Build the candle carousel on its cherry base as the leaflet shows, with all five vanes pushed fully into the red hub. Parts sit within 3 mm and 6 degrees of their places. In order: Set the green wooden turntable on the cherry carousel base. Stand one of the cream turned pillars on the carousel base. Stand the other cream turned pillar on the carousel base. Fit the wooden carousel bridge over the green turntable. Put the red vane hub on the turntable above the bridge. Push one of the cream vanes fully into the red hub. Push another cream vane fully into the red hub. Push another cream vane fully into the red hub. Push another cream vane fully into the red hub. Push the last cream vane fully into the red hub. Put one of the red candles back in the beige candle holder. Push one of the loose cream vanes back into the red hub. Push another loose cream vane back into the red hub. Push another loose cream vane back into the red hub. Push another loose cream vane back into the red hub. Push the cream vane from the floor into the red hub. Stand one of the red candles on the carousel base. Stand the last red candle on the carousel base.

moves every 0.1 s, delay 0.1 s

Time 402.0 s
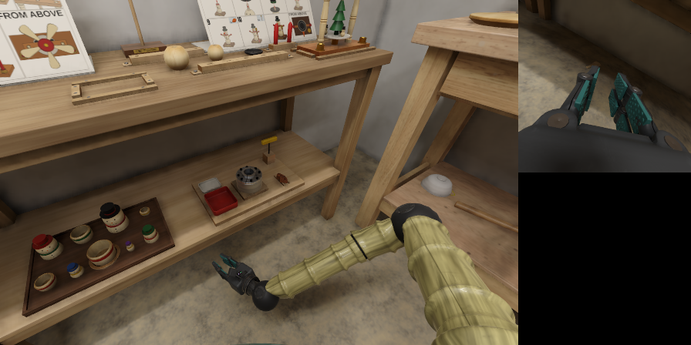C540 R462711362429532563565493576028e604626345 E500540

R482531496497513500500
R480530498497513500500
R478527499496513499500
R477523501497512499500
R474518504497511500500
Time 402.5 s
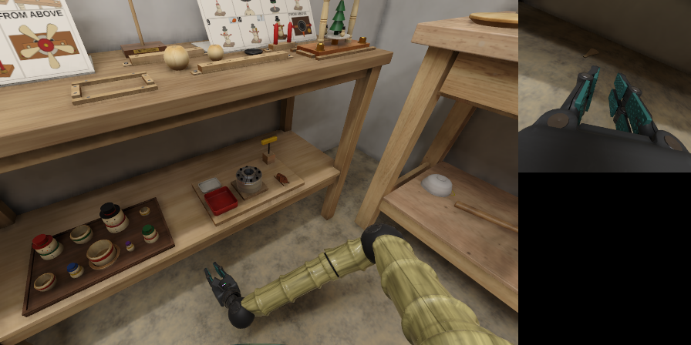C540 R451727361446536576580497559028e587644342 E500540

R472514507497510500500
R471509509498508499500
R470506510498508500500
R468505511497508500500
R468505511497507500500
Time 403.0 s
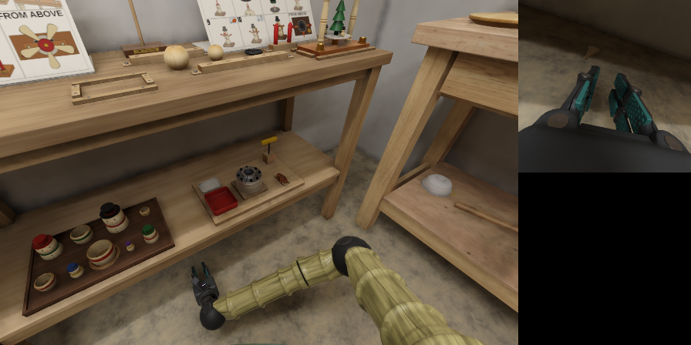C540 R435733366459540582589499545028e567655339 E500540

R469504512498507500500
R469504512498507500500
R469505511498507500500
R470504512498507500500
R474504512498505500500
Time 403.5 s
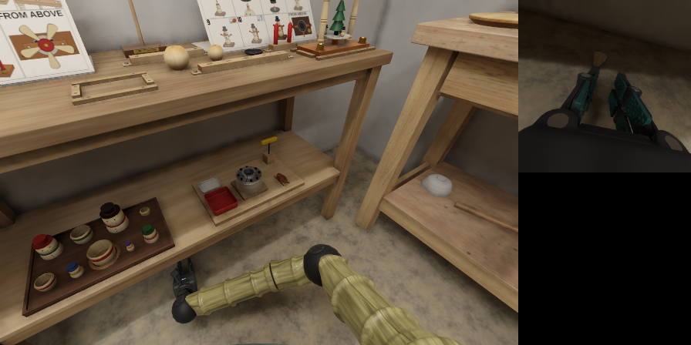C540 R418736373471544585595501532028e547660335 E500540

R479503513499504500500
R486503514
R490503515499501500500
R494503516
R495502515
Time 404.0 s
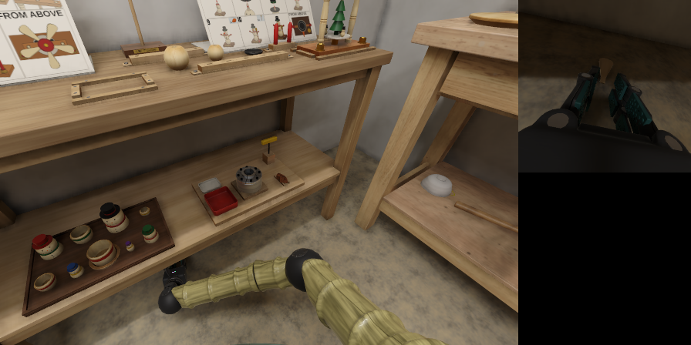C540 R409738380476545586596501527028e533661332 E500540

R497502515
R497502512
R498501508
R498500505
hold
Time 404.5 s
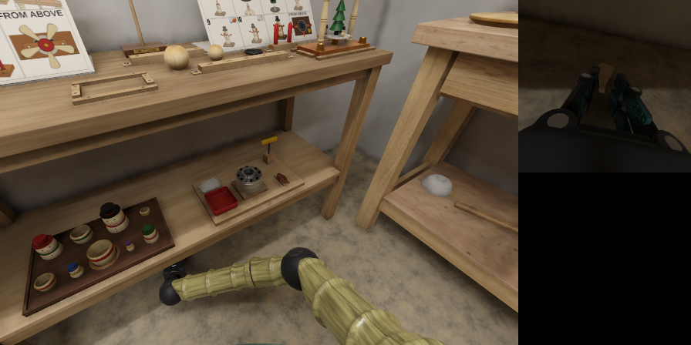C540 R407739387475545586596502527028e530660332 E500540

R500500500
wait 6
R499500500
hold
hold
hold
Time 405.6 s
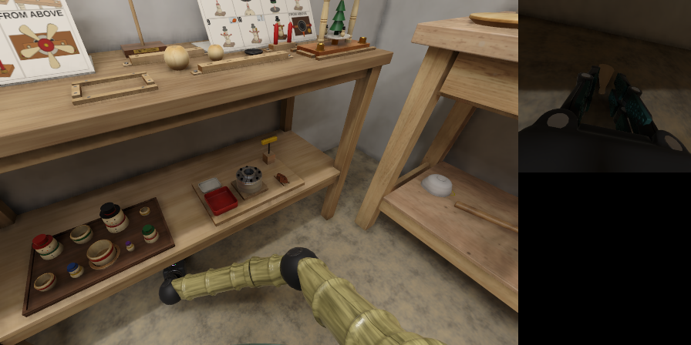C540 R406739387475545586596502527028e530660332 E500540

R500500501
R500501503
R499501506
R498501508500501499500
R498502509
R499502508
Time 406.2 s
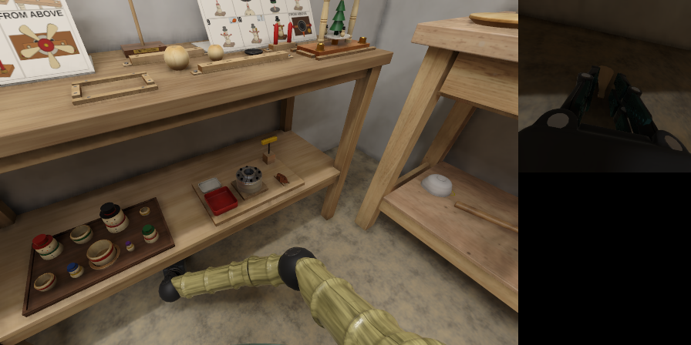C540 R406739390476545586597501526028e528660332 E500540

R499502506
R499501504
hold
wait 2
R500501500
R500503500
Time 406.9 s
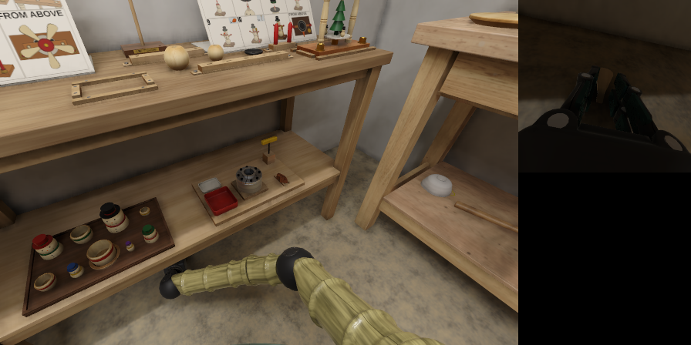C540 R405740392476546586597501526028e527660332 E500540

R500505500500501500500
hold
R500501500
R500500500
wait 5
R500500500500500500480
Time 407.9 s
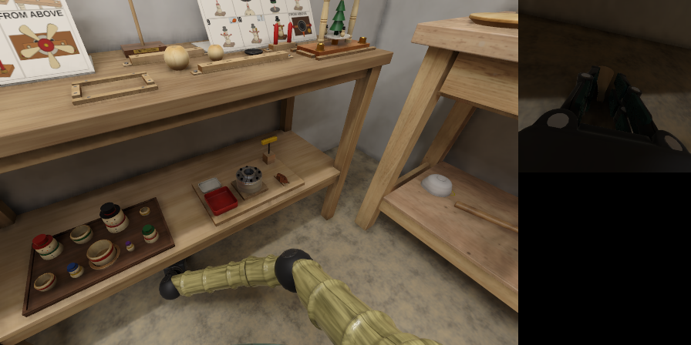C540 R405742392477546586597501525028e526660331 E500540

R500500501
hold
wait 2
R500500500500500500497
R500500500500500500497
R500500500500500500504
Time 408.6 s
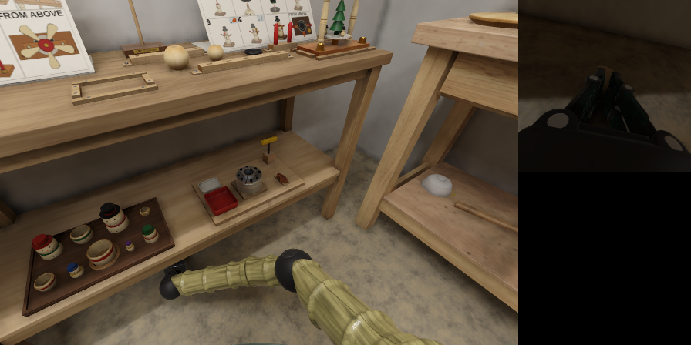C540 R405742393477546586597501525011e526660331 E500540

R500498500
R500495500
R500491500
R500490500
R499493500
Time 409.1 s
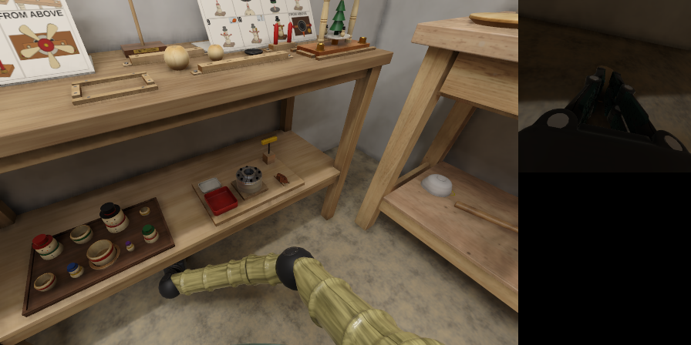C540 R405739392477546586597501525011e526659332 E500540

hold
hold
hold
R504500498
R508499495
R515498491
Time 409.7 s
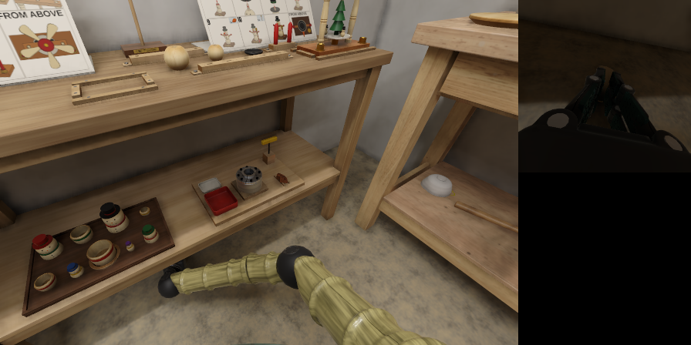C540 R406738392477546586597501525011e528659333 E500540

R521498488
R524498486
R525498485
R525498485
R525498485
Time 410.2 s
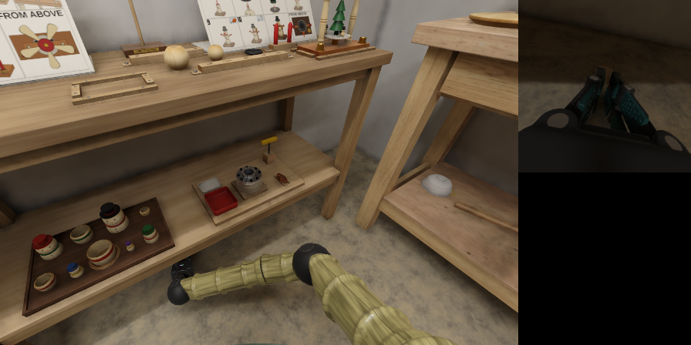C540 R417737385477546586597501526011e540659335 E500540

R525497486
R526497486
R526497485
R525498485
R525498485
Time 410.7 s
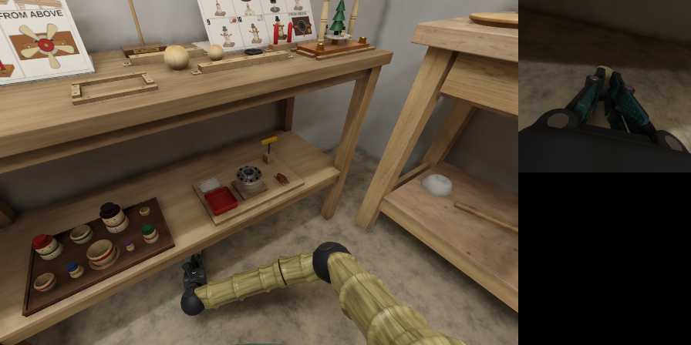C540 R431735377477546586597501526011e555659336 E500540

R527497486
R527497487
R529497487500501500500
R531496488500502500500
R531496489500503500500
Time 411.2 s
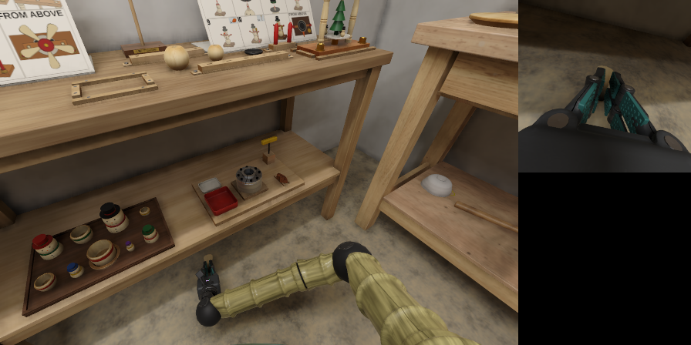C540 R447734369477546586597501525011e569658336 E500540

R532496490500503500500
R534495491500503499500
R535495492500504499500
R535495491500504500500
R535495490500504500500
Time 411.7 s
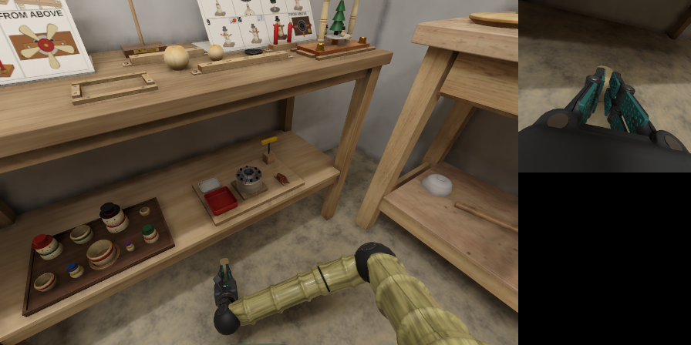C540 R465731363482547587598501520011e585657334 E500540

R535495491500504500500
R534494493500504499500
R534493494500504499500
R533490496500504500500
R532488499500504500500
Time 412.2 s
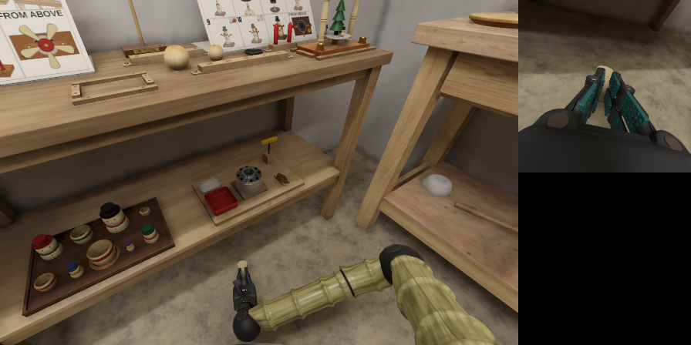C540 R485728359489547587599500513011e600654330 E500540

R532485502499504500500
R531483503499504500500
R531481505499504500500e528486493
R530481506499504500500
R530481506499503500500
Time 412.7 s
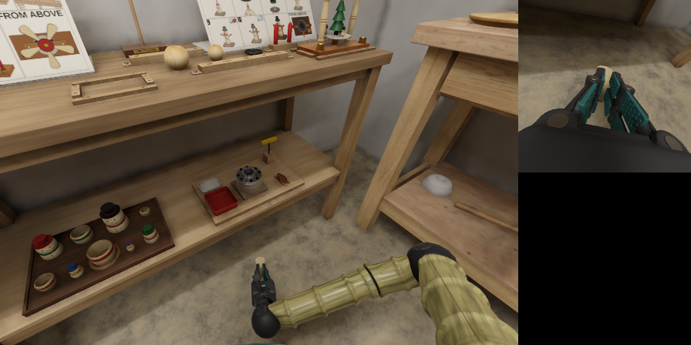C540 R502719360495549587600501506011e616646327 E500540

R530480507499504499500
R530480507499504499500
R529481506498504500500
R529481506499504500500
R528482506499503500500
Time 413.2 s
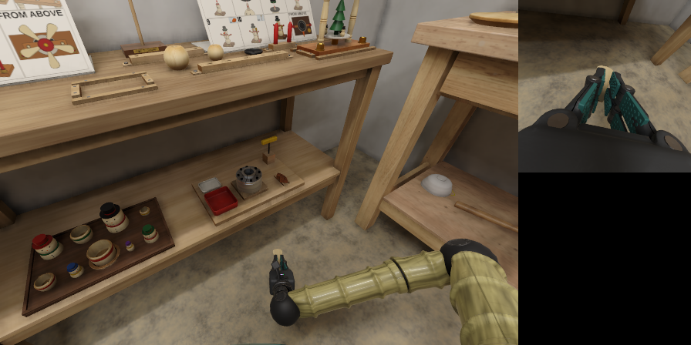C540 R519708363501551586600501499011e631635323 E500540

R524485505499503500500
R518487504499503500500
R512492502
R508495502
hold
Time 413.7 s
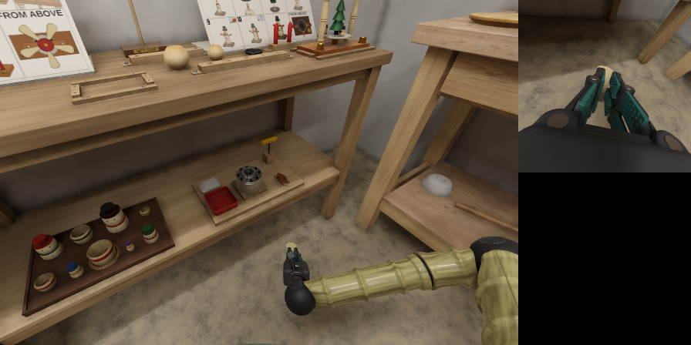C540 R531701365505553585600501494011e641627319 E500540

hold
hold
hold
R500498500
R500495500e500497499
R500492500e500493499
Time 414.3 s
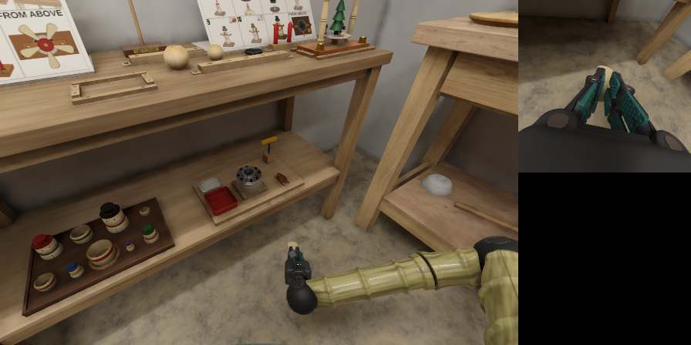C540 R531700366505553585600501494011e642627319 E500540

R500489500e499489499
R500486500e499486500
R500482500e499483500
R500480500e500481500
R500477500e500480500
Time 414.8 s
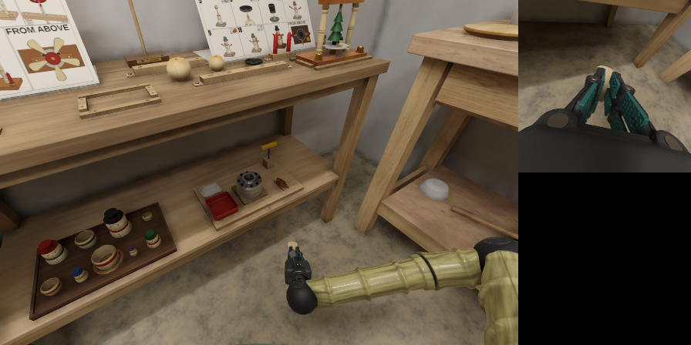C540 R531700366505553585600501494011e642628318 E500540

R500477500e500480500
R500478500e500480500
R500480500e499481500
R500480500e499481500
R500480500e499481500
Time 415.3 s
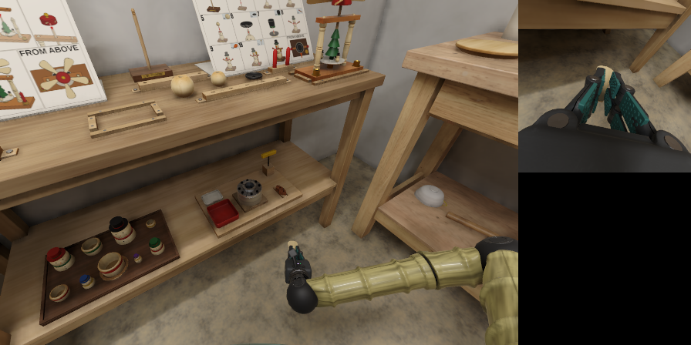C540 R531699366505553585600501494011e642627318 E500540

R500482500e499482500
R500482500e499482500
R500482500e499481500
R500480500e499480500
R500480500e499480500
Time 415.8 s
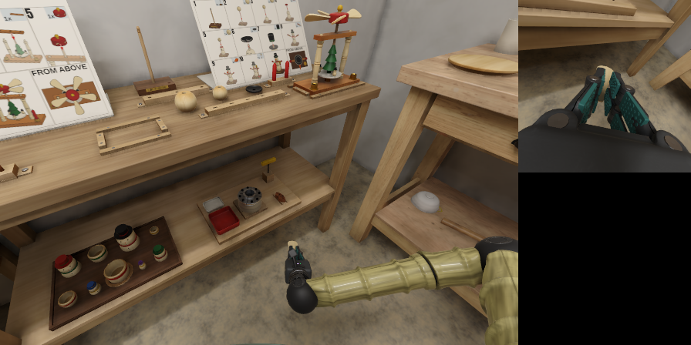C540 R531699366505553585600501494011e642627318 E500540

R500479500e500480500
R500480500e500481500
R500482500e499482500
R500480500e499481500
R500479500e499481500
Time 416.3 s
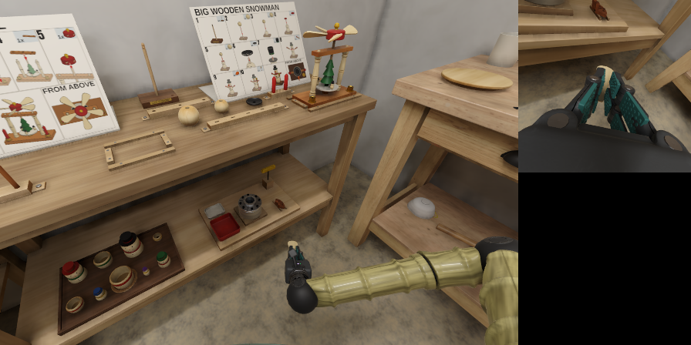C540 R531699366505553585600501494011e642627318 E500540

R500482500e499482500
R500483500e499482500
R500481500e499482500
R500482500e499482500
R500481500e499481500
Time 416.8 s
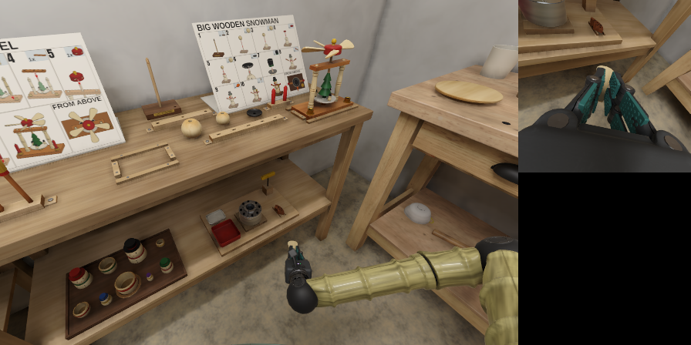C540 R531699366505553585600501494011e642627319 E500540

R499479500e499480500
R500478500e499479500
R500479500e499480500
R500481500e499481500
R500480500e499481500
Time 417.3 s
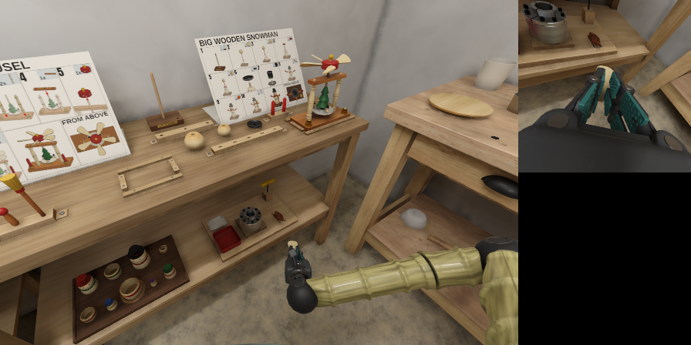C540 R531699366505553585600501494011e642627318 E500540

R500480500e499481500
R500481500e499481500
R500481500e499481500
R500480500e499481500
R500481500e499482500
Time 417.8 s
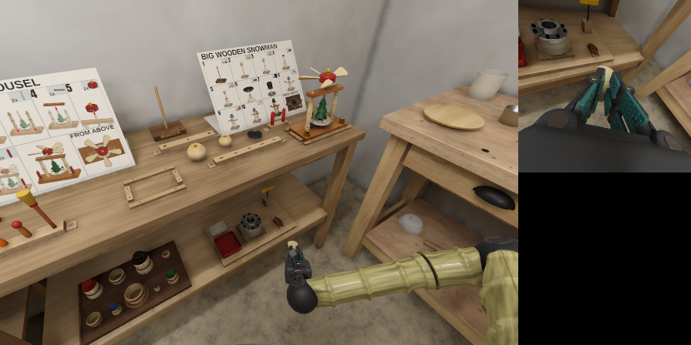C540 R531699366505553585600501494011e642627319 E500540

R500481500e499482500
R500481500e499482500
R499482500e499482500
R499482500e499482500
R500480500e499481500
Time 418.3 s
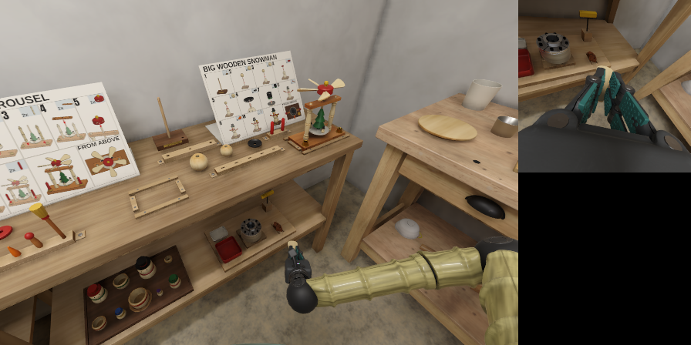C540 R531699366505553585600501494011e642627319 E500540

R500480500e500480500
R500480500e499480500
R500481500e499481500
R500482500e499482500
R500485500e499484500
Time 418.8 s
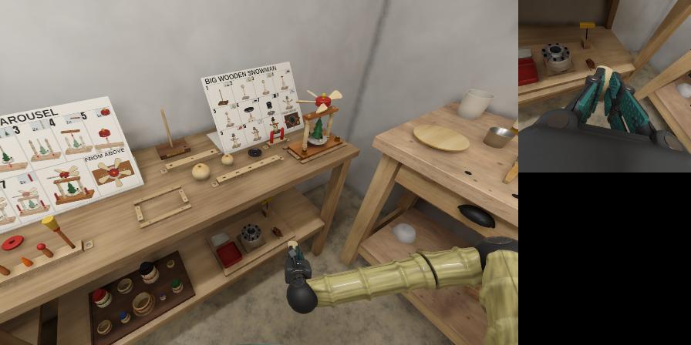C540 R531699366505553585600501494011e642627319 E500540

R500488499e498487500
R499492499e498491500
R499495500e499495500
hold
hold
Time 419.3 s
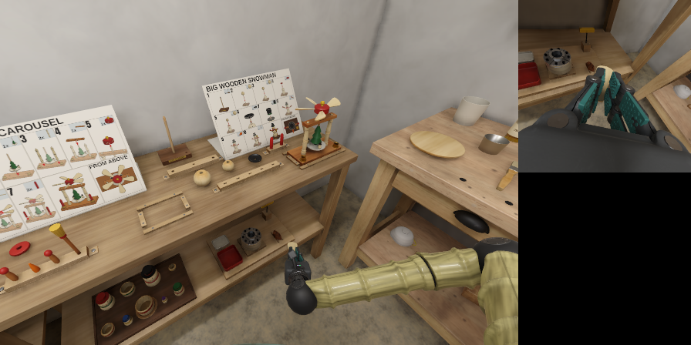C540 R531701366505553585600501494011e642627319 E500540

R502493502499500500500
R505486504498500500500
R509476508496499500500
R513468511494498499500
R514462512493497500500
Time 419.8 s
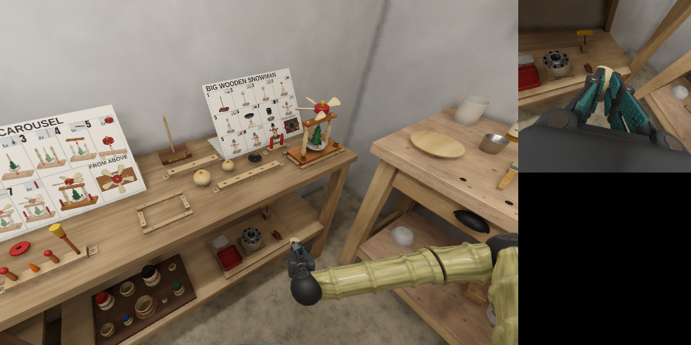C540 R534693368504556583600500495011e645622318 E500540

R515459513493497500500
R516458514493497500500
R516459514493497500500
R515459513493498500500e518467486
R515460513493498500500e515469486
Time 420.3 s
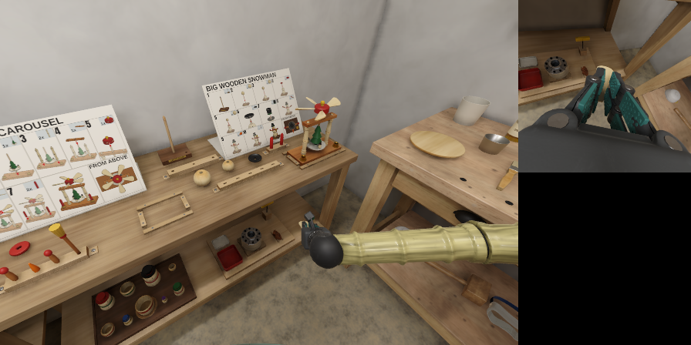C540 R543671376499567575600500501011e657601313 E500540

R512460512494498500500e513471488
R508459511495498500500
R504459510
R499459508499501500500
R494459506501502500500
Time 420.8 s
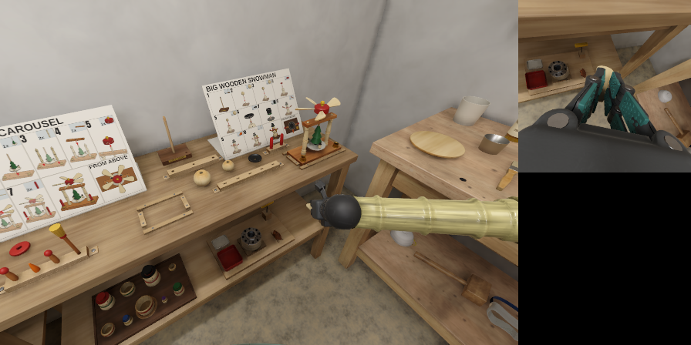C540 R548648382497573569600500504011e663585307 E500540

R491460505502502500500
R490461506502503500500e491487512
R489463506502503499500
R486469507504503499500
R482475508505504500500
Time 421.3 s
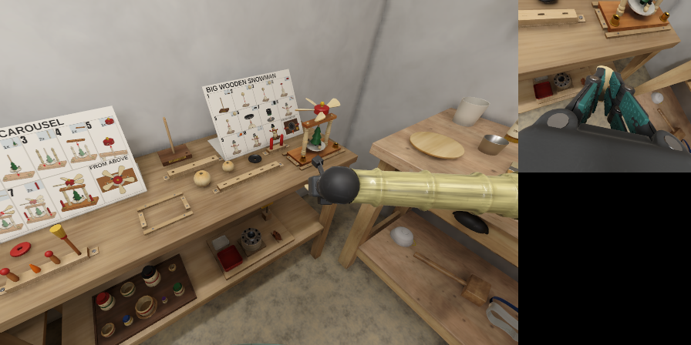C540 R543628385501570571600500500011e659577312 E500540

R478483510505504500500
R475492512506505499500
R471499513507506499500
R469504514507506499500
R469505514507505499500
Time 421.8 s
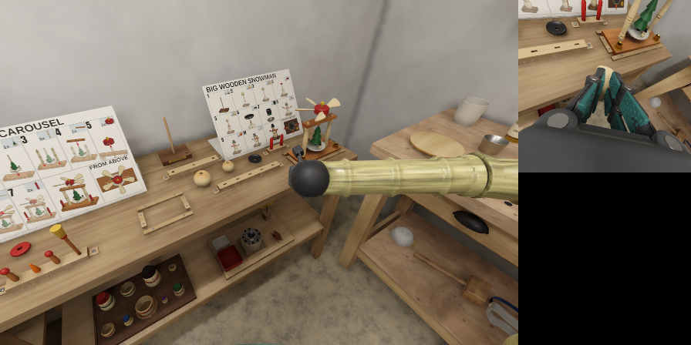C540 R529622391508562578599500490011e646574327 E500540

R469505514507505499500e462509531
R470505513507506499500
R474507512507506499500
R480509509506504499500
R486512505505504499500
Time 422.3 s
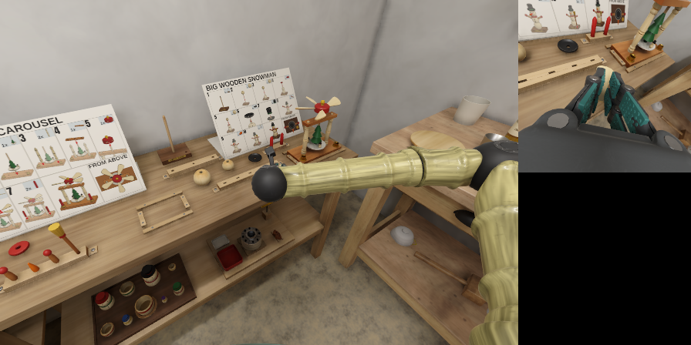C540 R514625398518552584598500479011e625577344 E500540

R493513503505503499500
R497516501504503499500
R500515500503503499500
R500512499503502499500
R500508499
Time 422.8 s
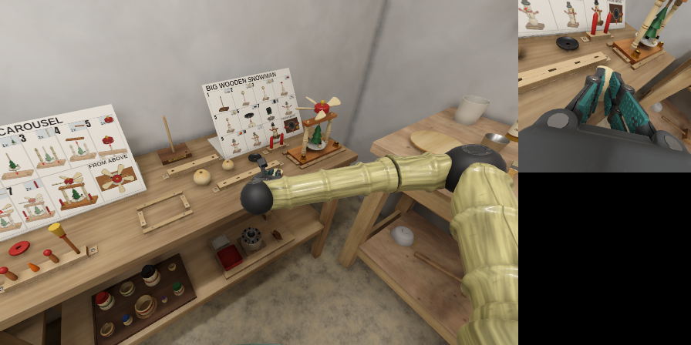C540 R511633399524545586596500474011e616582349 E500540

R500505500501501500500
hold
R500501500
hold
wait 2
R500502499
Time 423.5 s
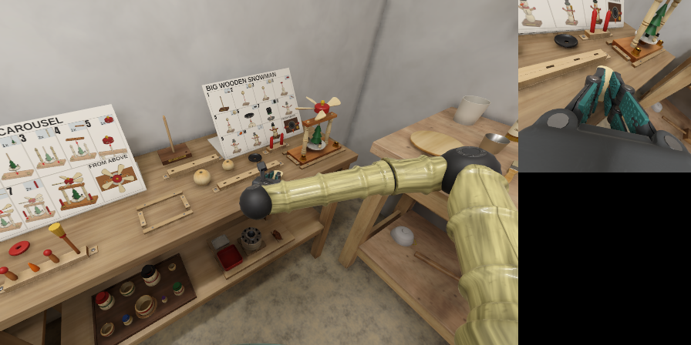C540 R511635399525544586596500472011e615584349 E500540

R500505499
R500506499
R500505499
R500504499500499500500
R500500500500500500500
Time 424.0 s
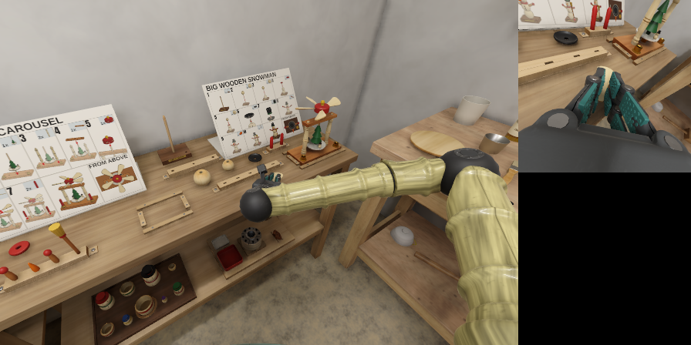C540 R511637399525543587596500473011e615585349 E500540

hold
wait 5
R500499500
hold
R500499500500499500519
hold
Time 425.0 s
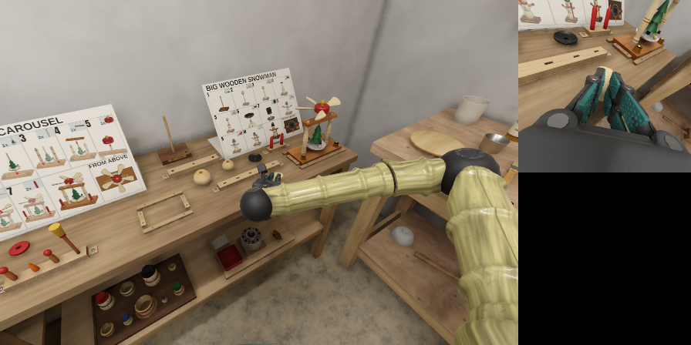C540 R511636399525544586596500472011e615585349 E500540

hold
R499500500
hold
R500497500
R500492500
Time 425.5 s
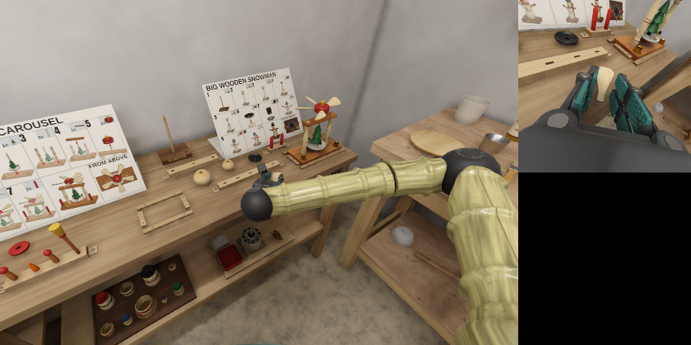C540 R511636399524544587596500473030e616585349 E500540

R500487500
R499484500498499499518
R500485500494497498500
R500488501491495498500
R500492502488492498500
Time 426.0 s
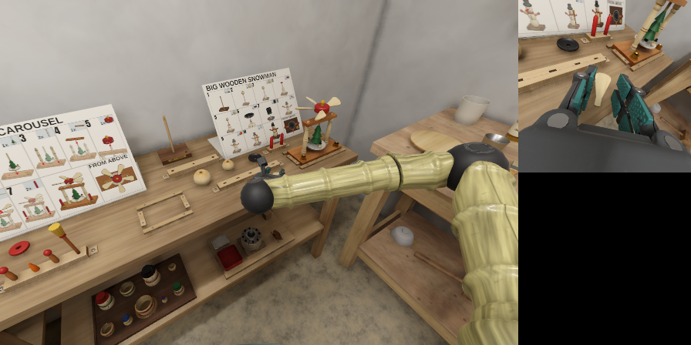C540 R511630399523547585597498475046e617580348 E500540

R501495502485491497500
R501496502484490497500
R500496502484490497500
R501495502485490497500
R501496501485490496500
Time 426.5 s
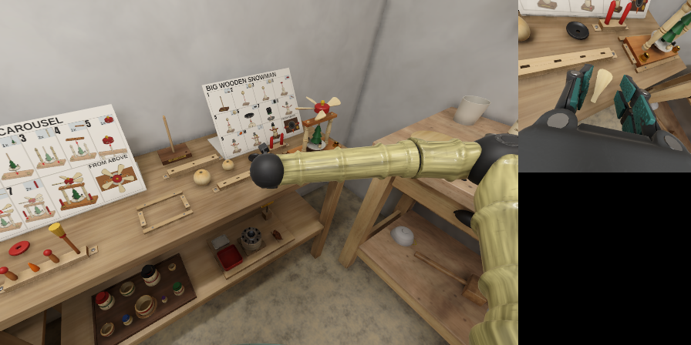C540 R512627400513567573599488494048e623572345 E500540

R501495501484490496500e505491496
R501495502484491497500e504495497
R502496502484491497500e502494498
R502496502485490497500
R501496501486489497500
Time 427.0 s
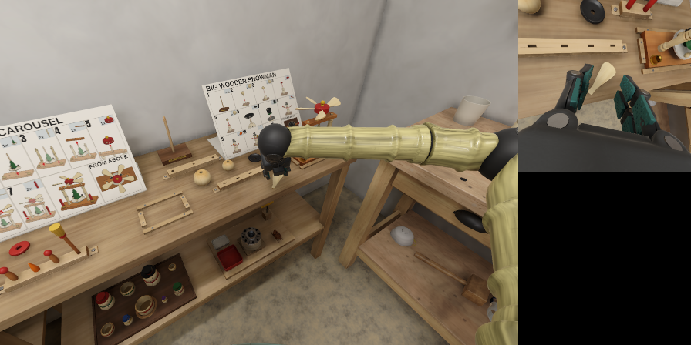C540 R512625401506585552597482517048e626568343 E500540

R500496501487489497500
R501497501488488496500
R501498502490487496500
R501498503492485497500
R501498502493484497500
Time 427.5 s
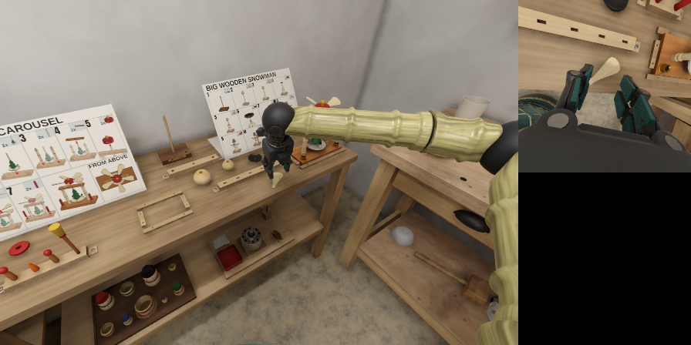C540 R513623402503595532589483543048e625564343 E500540

R501499502495483498500
R500499503496483498500e501505500
R501499503496483498500
R501500502496482497500
R501500502496482497500
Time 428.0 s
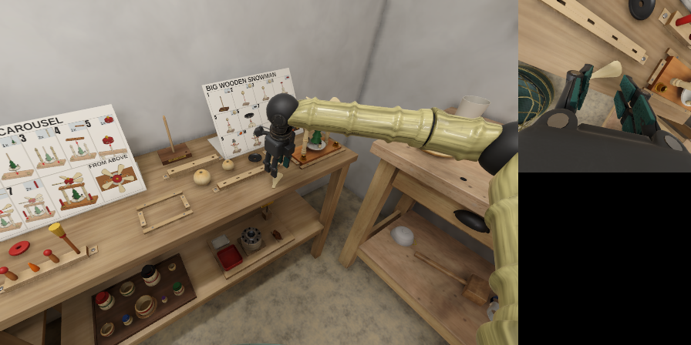C540 R513622403499598522569485571048e625565343 E500540

R501499502495483498500
R501499502495483498500
R501499503496482498500
R500500502496482498500
R500500502496483497500e496503503
